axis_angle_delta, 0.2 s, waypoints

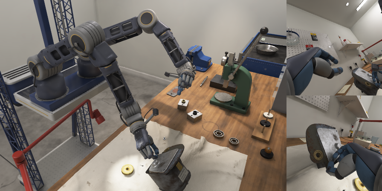R 838 -173 74, 71 3 -70, 35 -88 32, 7, tips 14 26 91, 15 53 91, 5 37 62, -8 34 56. L 809 47 233, 19 -89 -41, -40 31 -86, 6, tips 13 -26 104, 13 -53 105, 5 -36 62, -8 -34 55. Camera 1123 -674 704, -48 70 -54, 83 56 -1

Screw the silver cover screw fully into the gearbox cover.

right position: 0.0 0.0 0.0; rotation: 0.86 -0.10 -0.50 0.8; gripper: 0.0; thumb: 0.0 0.5 0.0; index: 0.0 -0.5 0.0; middle: 0.0 0.0 0.0; ring: 0.0 0.0 0.0
left position: 0.0 0.0 0.0; rotation: 0.14 -0.72 0.68 0.9; gripper: 0.7; thumb: 0.0 -0.1 0.0; index: 0.0 0.0 0.0; middle: 0.0 0.0 0.0; ring: 0.0 0.0 0.0
